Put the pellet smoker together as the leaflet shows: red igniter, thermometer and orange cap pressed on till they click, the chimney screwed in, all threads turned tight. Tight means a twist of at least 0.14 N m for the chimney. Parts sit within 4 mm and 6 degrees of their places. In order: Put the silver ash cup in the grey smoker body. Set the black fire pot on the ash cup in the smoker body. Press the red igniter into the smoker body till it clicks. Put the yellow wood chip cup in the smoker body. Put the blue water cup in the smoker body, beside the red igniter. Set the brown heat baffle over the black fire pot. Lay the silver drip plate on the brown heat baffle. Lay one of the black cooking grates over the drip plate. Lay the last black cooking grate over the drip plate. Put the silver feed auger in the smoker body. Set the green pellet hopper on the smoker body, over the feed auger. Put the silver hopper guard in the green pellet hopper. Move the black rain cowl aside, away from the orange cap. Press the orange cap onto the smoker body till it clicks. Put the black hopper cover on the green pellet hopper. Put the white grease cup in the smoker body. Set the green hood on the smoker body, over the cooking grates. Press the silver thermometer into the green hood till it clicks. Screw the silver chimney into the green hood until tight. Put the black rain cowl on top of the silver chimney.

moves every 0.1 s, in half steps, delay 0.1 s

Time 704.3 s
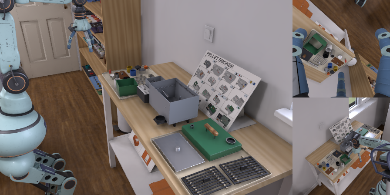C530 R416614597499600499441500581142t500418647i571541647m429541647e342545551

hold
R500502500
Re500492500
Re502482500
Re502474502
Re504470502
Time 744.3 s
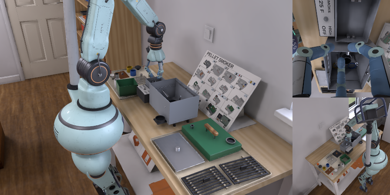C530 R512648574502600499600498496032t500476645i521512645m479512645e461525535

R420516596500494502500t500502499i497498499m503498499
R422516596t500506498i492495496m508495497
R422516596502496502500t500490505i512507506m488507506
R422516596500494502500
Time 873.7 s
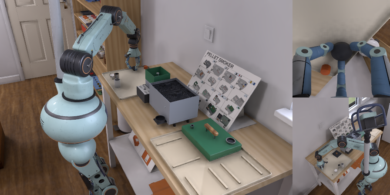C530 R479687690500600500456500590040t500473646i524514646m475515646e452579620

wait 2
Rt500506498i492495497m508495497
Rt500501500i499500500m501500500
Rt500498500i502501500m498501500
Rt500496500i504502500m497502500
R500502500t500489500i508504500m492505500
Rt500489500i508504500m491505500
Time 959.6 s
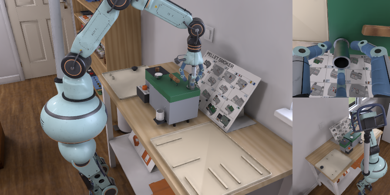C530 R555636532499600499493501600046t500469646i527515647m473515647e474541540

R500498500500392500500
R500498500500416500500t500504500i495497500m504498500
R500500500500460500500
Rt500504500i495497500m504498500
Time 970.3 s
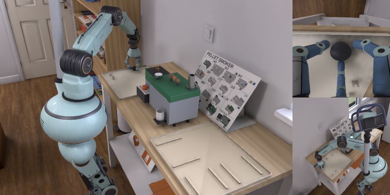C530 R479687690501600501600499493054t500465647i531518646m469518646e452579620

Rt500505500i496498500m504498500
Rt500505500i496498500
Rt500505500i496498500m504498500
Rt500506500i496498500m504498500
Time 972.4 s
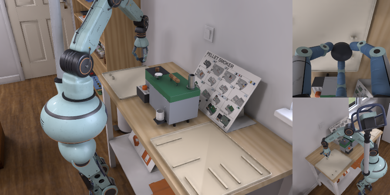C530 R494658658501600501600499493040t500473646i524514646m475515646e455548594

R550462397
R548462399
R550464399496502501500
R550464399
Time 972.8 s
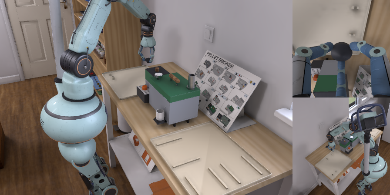C530 R505650635501600502600500492040t500473646i524514646m475515646e456539579

R550464399
R550462397
R548462397
R550462399
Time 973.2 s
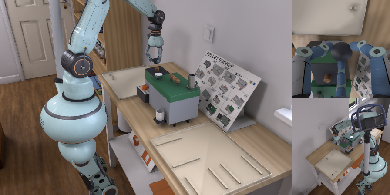C530 R516642613500600501600500492040t500473646i524514646m475515646e456534567

R550464399
R550464399
R548464399
R550462397498502498500
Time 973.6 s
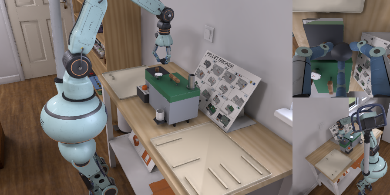C530 R526633591500600501600500492040t500473646i524514646m475515646e455532558

R550462399
R548464399
R550464397
R550464399
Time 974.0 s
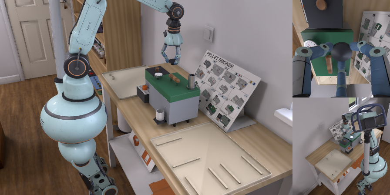C530 R538624566500600501600500491040t500473646i524514646m475515646e458532549

R550464399
R548466399498502500500
R547474403
R543488414
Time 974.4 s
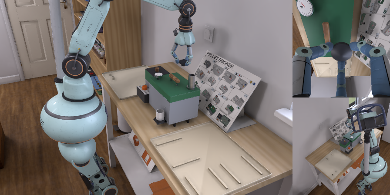C530 R548617546500600501600500490040t500473646i524514646m475515646e463534544

R529510441
R517528469
R506522489
R502508498
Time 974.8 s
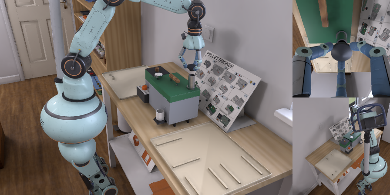C530 R554619532500600501599500490040t500473646i524514646m475515646e470538540

hold
hold
R500514502498500498500
R498526502
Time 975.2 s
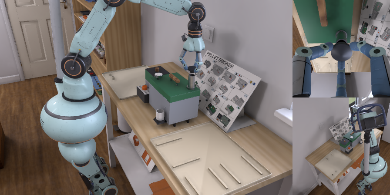C530 R555621532500600500599500490040t500473646i524514646m475515646e470538540

R498526502
R500520502
R500518500
R500518500
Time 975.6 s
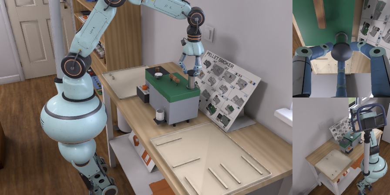C530 R554626533501600499599499490040t500473646i524514646m475515646e470538540

R500512500
hold
hold
Rt500506498i492495497m508495497
Rt500499500i499500500m501500500
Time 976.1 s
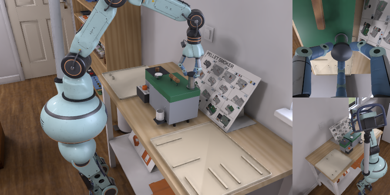C530 R554627533501600499599499490040t500473646i524514646m475515646e471539540

Rt500498500i502501500m498501500
Rt500496500i504502500m497502500
Rt500490500i508505500m492505500
Rt500490500i508505500m491505500
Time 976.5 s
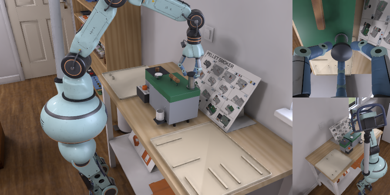C530 R554627533501600499599499490046t500470646i527516646m472516646e471539540

Rt500493500i505503500m495503500
hold
Rm501499500
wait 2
R500468500
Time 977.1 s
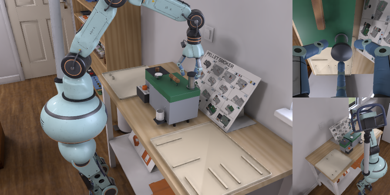C530 R554627533501600499599499490061t500461647i533519646m466519646e471539540

R492440501
R456440503
R415456504
R391474506
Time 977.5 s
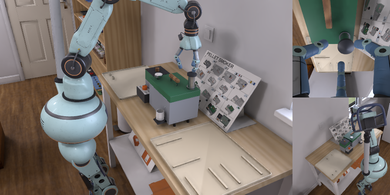C530 R548617533501600499599499490061t500461647i533519646m467519646e465535540

R390490506
R408498507
R434500505
R466500502
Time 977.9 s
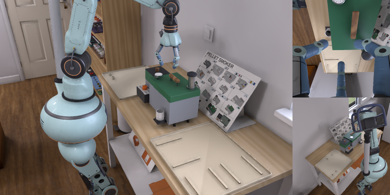C530 R526615534502600499599498490061t500461647i533519646m467519646e442525542

hold
hold
hold
hold
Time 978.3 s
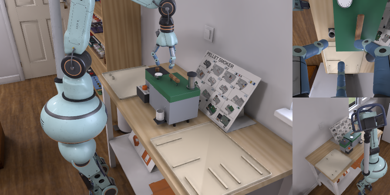C530 R524615534501600499599499490061t500461647i533519646m467519646e441525542

hold
hold
hold
hold
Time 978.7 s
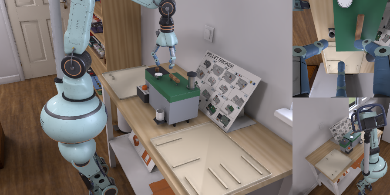C530 R524615534501600499599499490061t500461647i533519646m467519646e441525542

hold
hold
hold
hold
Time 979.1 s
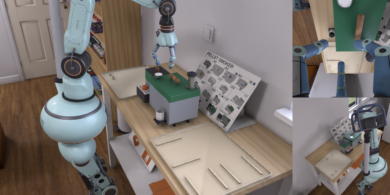C530 R524615534501600499599499490061t500461647i533519646m467519646e441525542

done
